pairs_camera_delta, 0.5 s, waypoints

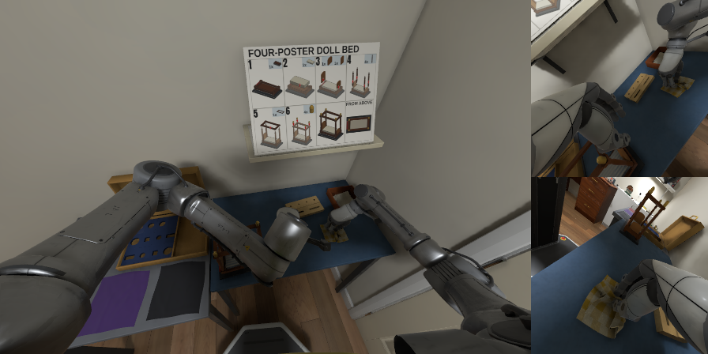R 319 247 839, -2 71 70, -99 10 -13, 0, tips 18 46 132, 25 61 135, 6 60 134, -11 46 61. L 77 187 592, 0 70 71, -13 70 -70, 32, tips 15 -27 134, 25 -75 135, 7 -75 135, -11 -43 72. Base. Head -4 45. Camera 784, 0 -71 -71

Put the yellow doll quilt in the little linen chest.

R: position x=+1 y=-8 z=-8 rotation rx=+0.2 ry=+0.3 rz=-0.5 thumb thumb_x=+1 thumb_y=+17 thumb_z=-7 index index_x=-1 index_y=-10 index_z=-3 middle middle_x=-1 middle_y=-8 middle_z=-4 ring ring_x=+0 ring_y=-1 ring_z=+0 | L: position x=+1 y=+0 z=+1 rotation rx=-0.8 ry=+0.0 rz=-0.4 grip=+1 thumb thumb_x=+0 thumb_y=+0 thumb_z=+0 index index_x=+0 index_y=+1 index_z=+0 middle middle_x=+0 middle_y=+1 middle_z=+0 ring ring_x=+0 ring_y=+0 ring_z=+0 | base forward=+0 left=+0 turn_left=+0.0 | head pan=+0.0 tilt=-0.6
